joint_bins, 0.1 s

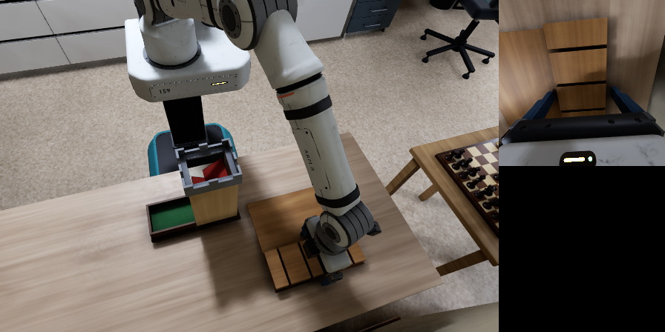R joints -21 64 70 0 46 108, 685 236 22, 0 0 -100, 100 5 0, 110. Torso joints 515. Base. Camera 818 1 709, -51 18 -84, 26 97 5

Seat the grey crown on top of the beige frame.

128 128 128 128 128 128 239 128 128 128 128
